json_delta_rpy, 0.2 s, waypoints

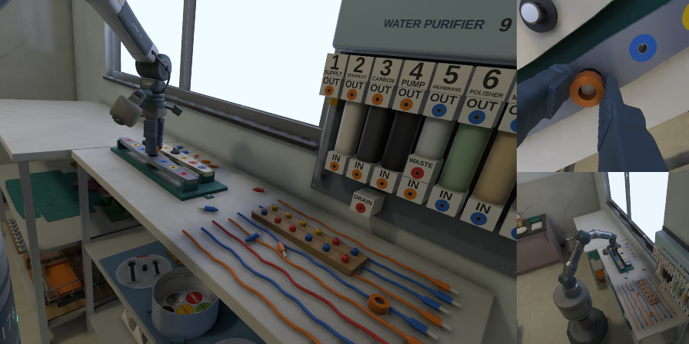R 462 428 914, 0 0 -100, -54 -84 1, 30. Base. Camera 292 -493 1197, 50 80 -33, 87 -48 15

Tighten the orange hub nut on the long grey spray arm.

{"arm": {"position": {"x": -3.7, "y": 3.4, "z": -0.5}, "rotation": {"roll": 0.4, "pitch": -0.2, "yaw": -20.1}, "grip": 0.22}, "base": {"forward": 0.8, "left": 0.6, "turn_left": 0.0}}
